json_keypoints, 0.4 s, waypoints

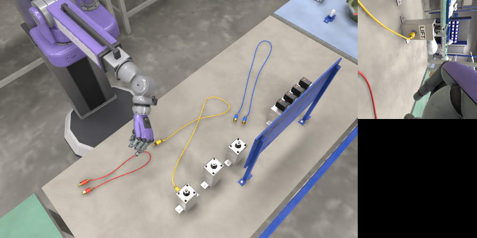R 672 -81 123, -5 -72 -69, 100 -5 -2, 10, tips 15 27 122, 15 68 123, 6 36 87, -8 32 78, -18 32 70. Base. Camera 1146 -208 1053, -43 30 -85, 63 78 -4
{"arm": {"points": [678.3, 5.4, 205.7, 657.6, -80.4, 123.0, 687.4, -81.8, 122.4], "thumb": [14.8, 27.2, 121.8], "index": [15.0, 67.6, 122.9], "middle": [6.4, 36.4, 86.7], "ring": [-8.4, 31.8, 78.3], "little": [-18.0, 32.2, 70.1]}, "base": [0.0, 0.0, 0.000]}

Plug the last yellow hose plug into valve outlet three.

{"arm": {"points": [678.2, 7.0, 205.8, 657.5, -79.0, 123.3, 687.3, -80.4, 122.7], "thumb": [15.1, 27.2, 122.1], "index": [14.9, 68.4, 122.6], "middle": [6.4, 36.3, 87.0], "ring": [-8.4, 31.7, 77.9], "little": [-17.9, 32.6, 70.7]}, "base": [-14.8, 105.9, -0.001]}
